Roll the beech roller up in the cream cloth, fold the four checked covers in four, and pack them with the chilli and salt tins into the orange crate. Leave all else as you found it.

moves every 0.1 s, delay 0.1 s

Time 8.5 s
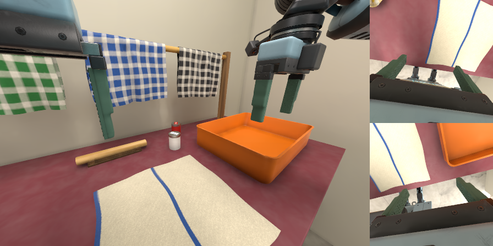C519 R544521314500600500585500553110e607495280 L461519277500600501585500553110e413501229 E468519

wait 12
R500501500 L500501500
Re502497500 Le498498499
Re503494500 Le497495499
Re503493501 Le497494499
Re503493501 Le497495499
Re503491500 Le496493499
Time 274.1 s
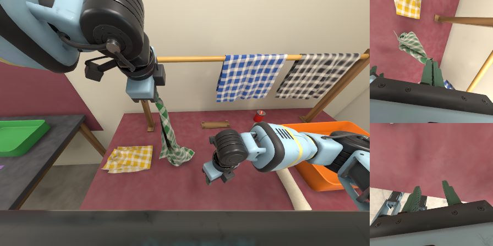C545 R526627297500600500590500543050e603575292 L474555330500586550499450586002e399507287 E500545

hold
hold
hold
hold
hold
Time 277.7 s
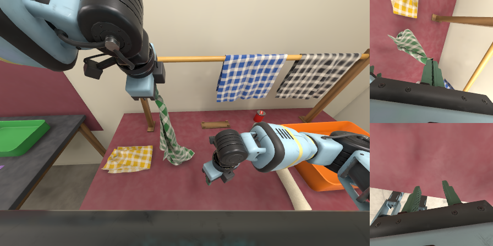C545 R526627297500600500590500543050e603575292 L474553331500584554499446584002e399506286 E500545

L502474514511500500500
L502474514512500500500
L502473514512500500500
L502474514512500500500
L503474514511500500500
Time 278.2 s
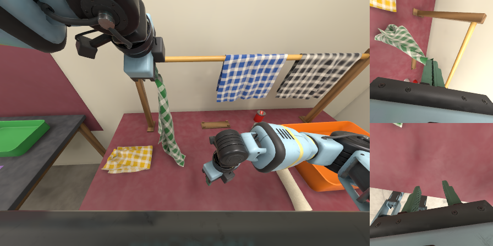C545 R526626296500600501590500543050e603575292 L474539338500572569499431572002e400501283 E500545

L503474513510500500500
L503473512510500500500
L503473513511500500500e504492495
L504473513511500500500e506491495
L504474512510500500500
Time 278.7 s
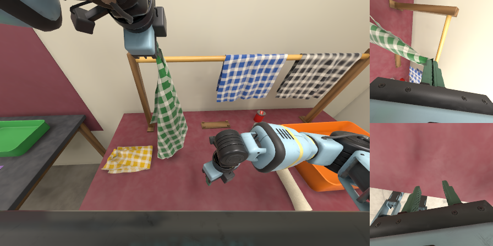C545 R526626296500600500590500543050e603575292 L476525345499557582499418557002e402497281 E500545

L503481509508500500500
L502487507505500500500
L501493503503500500500
hold
L500500500
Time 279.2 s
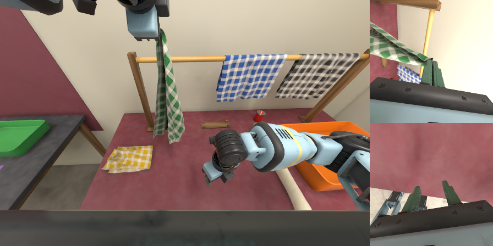C545 R526627297500600500590500543050e603575292 L477515350499547588499412547002e404495281 E500545

hold
hold
hold
hold
hold
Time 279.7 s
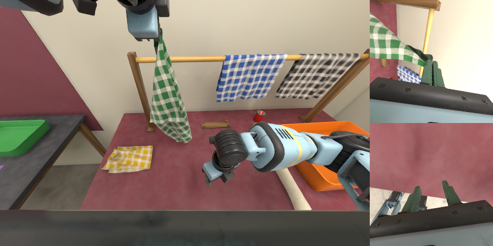C545 R526627297500600500590500543050e603575292 L477515350499547588499412547002e404495281 E500545

hold
hold
hold
hold
hold
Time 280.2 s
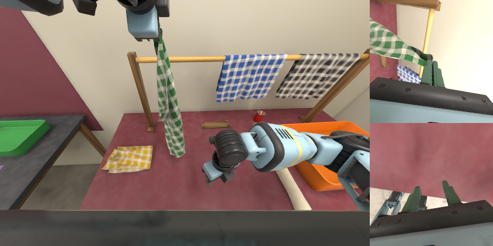C545 R526627297500600500590500543050e603575292 L477515350499547588499412547002e404496281 E500545

hold
hold
hold
hold
hold
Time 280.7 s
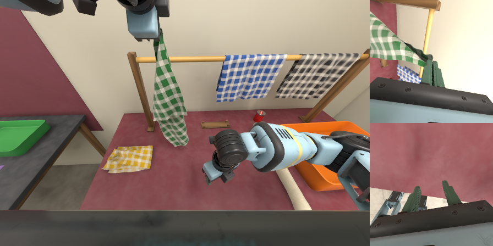C545 R526627297500600500590500543050e603575292 L477515350499547588499412547002e404496281 E500545

hold
hold
hold
hold
hold
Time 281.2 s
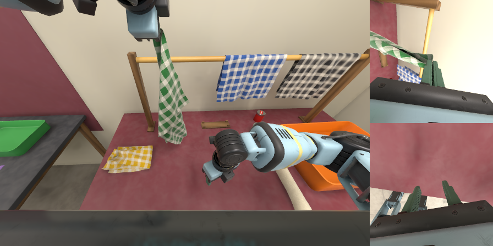C545 R526627297500600500590500543050e603575292 L477515350499547588499412547002e404496281 E500545

hold
hold
hold
hold
hold
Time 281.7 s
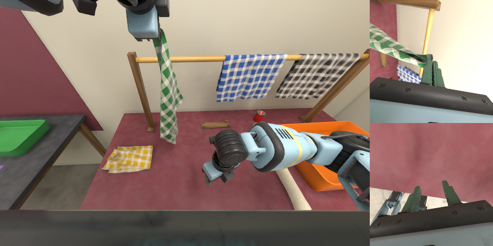C545 R526627297500600500590500543050e603575292 L477515350499547588499412547002e404496281 E500545

hold
hold
hold
hold
hold
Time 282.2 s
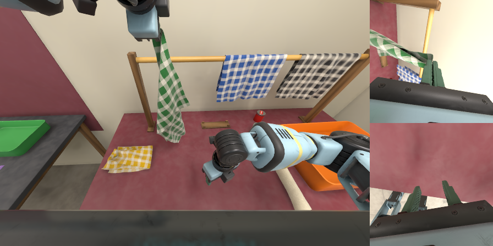C545 R526627297500600500590500543050e603575292 L477515350499547588499412547002e404496281 E500545

hold
hold
hold
hold
hold
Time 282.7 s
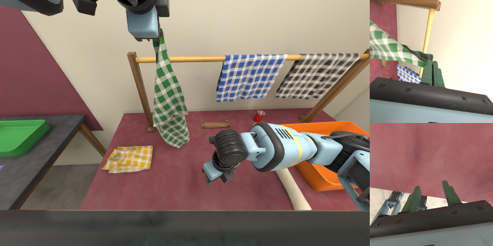C545 R526627297500600500590500543050e603575292 L477515350499547588499412547002e404496281 E500545

hold
hold
hold
hold
hold
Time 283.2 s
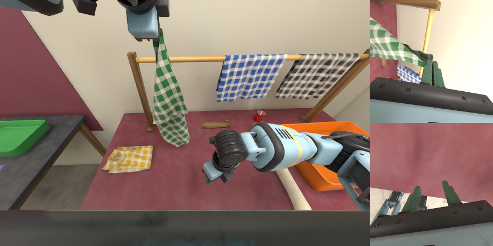C545 R526627297500600500590500543050e603575292 L477515350499547588499412547002e404496281 E500545

hold
hold
hold
hold
hold
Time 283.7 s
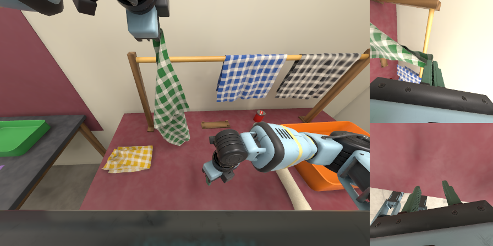C545 R526627297500600500590500543050e603575292 L477515350499547588499412547002e404496281 E500545

hold
hold
hold
hold
hold
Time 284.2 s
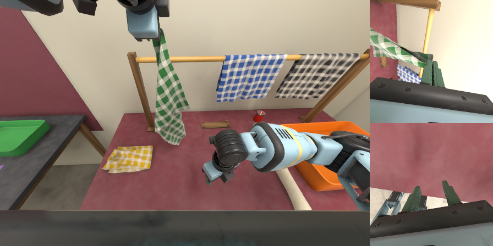C545 R526627297500600500590500543050e603575292 L477515350499547588499412547002e404496281 E500545

hold
hold
hold
hold
hold
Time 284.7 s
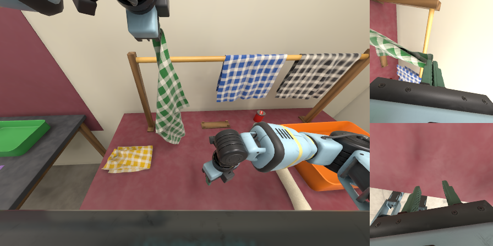C545 R526627297500600500590500543050e603575292 L477515350499547588499412547002e404496281 E500545

hold
hold
hold
hold
hold
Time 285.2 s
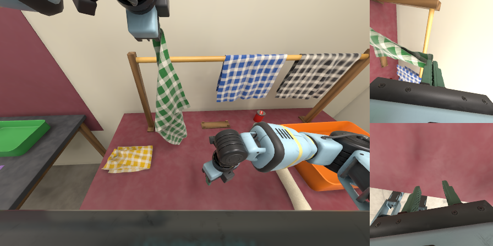C545 R526627297500600500590500543050e603575292 L477515350499547588499412547002e404496281 E500545

hold
hold
hold
hold
hold
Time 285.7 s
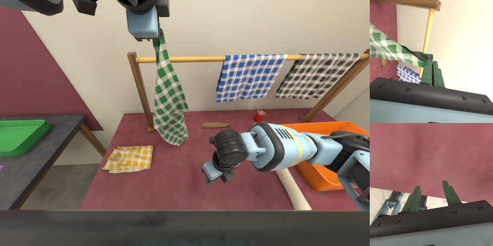C545 R526627297500600500590500543050e603575292 L477515350499547588499412547002e404496281 E500545

hold
hold
hold
hold
hold
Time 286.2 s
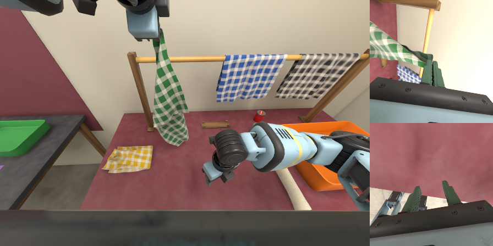C545 R526627297500600500590500543050e603575292 L477515350499547588499412547002e404496281 E500545

hold
hold
hold
hold
hold
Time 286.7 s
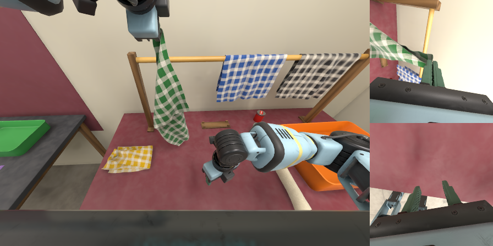C545 R526627297500600500590500543050e603575292 L477515350499547588499412547002e404496281 E500545

hold
hold
hold
hold
hold
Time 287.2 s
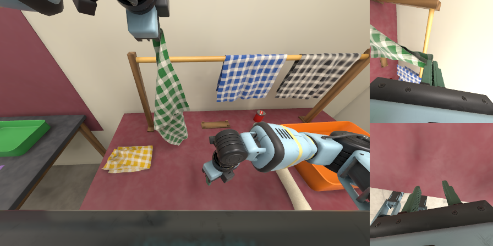C545 R526627297500600500590500543050e603575292 L477515350499547588499412547002e404496281 E500545

hold
hold
hold
hold
R505494505500497502500
R510487510501493504500
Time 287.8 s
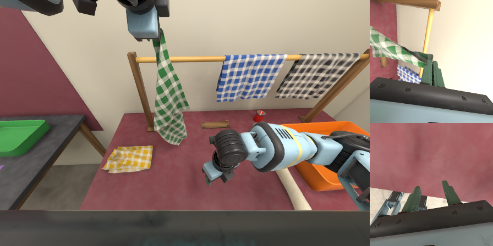C545 R526627297500600500590500543050e603575292 L477515350499547588499412547002e404496281 E500545

R514481515502490506500
R515477518503488508500
R515475520503488509500
R513476520503487509500
R511477521503487509500
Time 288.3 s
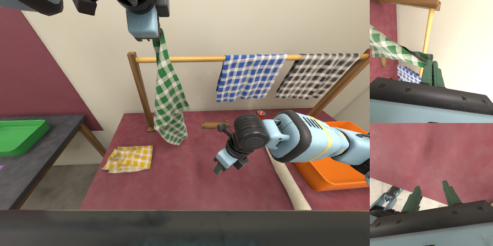C545 R533616305487599503580509559050e615568285 L477515350499547588499412547002e404495281 E500545

R509478521503487509500
R507478520503488509500
R506479520503487509500
R504480520503487509500e506492495
R502481520503487509500
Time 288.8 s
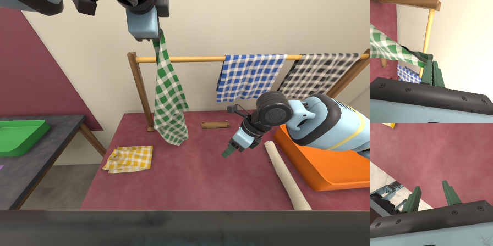C545 R538604316470595503561517577050e622563279 L477515350499547588499412547002e404496281 E500545

R499481520504488510500
R497482520504489510500
R495483520505491511500
R493483521507492512500
R491483521507493512500
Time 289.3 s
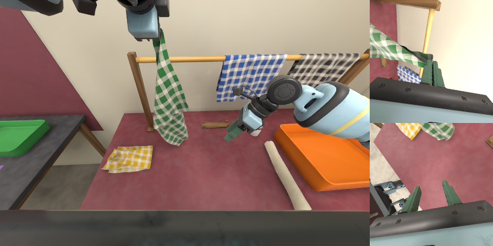C545 R537593327450587501538520590050e622562279 L477515350499547588499412547002e404495281 E500545

R489483521507493512500
R486484521507493512500
R484485521507493513500
R482485521507493513500
R480485521507493512500
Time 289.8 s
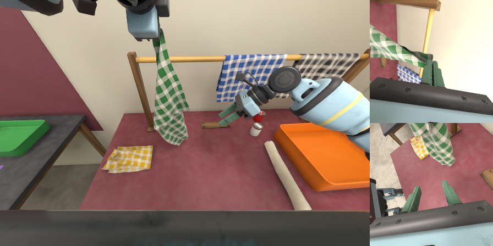C545 R530584339431572504521515597050e618566283 L477515350499547588499412547002e404495281 E500545

R478485520507493512500
R476485520508493513500e482506515
R475487521508492512500
R474488520507493512500
R478490516505495510500
